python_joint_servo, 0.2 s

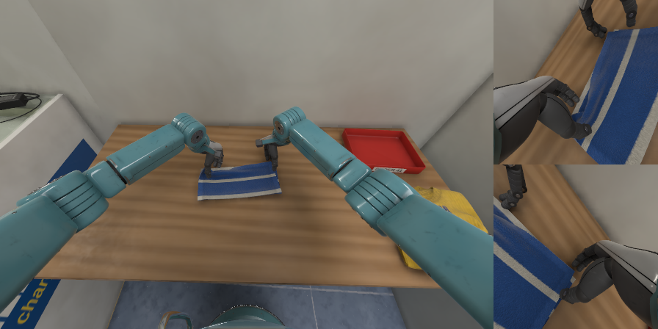R joints 60 4 -47 50 31 -70 22, 610 -90 31, -26 -5 -97, 95 17 -26, 52, tips 15 13 125, 21 80 125, 4 80 126. L joints 61 19 -63 67 47 -68 23, 576 118 31, -25 8 -97, -91 32 26, 52, tips 15 -13 124, 21 -80 126, 4 -81 125. Torso joints 329. Base. Head 0 50. Camera 138 0 580, 64 0 -77, 0 -100 0
right.servo_j([1.050, 0.074, -0.828, 0.868, 0.535, -1.228, 0.385])
right.gripper.move(0.052)
right.move_thumb(0.015, 0.013, 0.125)
right.move_index(0.021, 0.080, 0.125)
right.move_middle(0.004, 0.080, 0.126)
left.servo_j([1.072, 0.326, -1.106, 1.163, 0.814, -1.186, 0.397])
left.gripper.move(0.052)
left.move_thumb(0.015, -0.013, 0.124)
left.move_index(0.021, -0.080, 0.126)
left.move_middle(0.004, -0.081, 0.125)
torso.move(0.329)
base.move(0.000, 0.000, 0.000)
head.move(0.000, 0.873)

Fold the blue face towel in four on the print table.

right.servo_j([1.061, 0.064, -0.827, 0.839, 0.538, -1.216, 0.375])
right.move_thumb(0.015, 0.012, 0.125)
left.servo_j([1.076, 0.317, -1.106, 1.147, 0.815, -1.183, 0.391])
left.move_thumb(0.015, -0.013, 0.125)
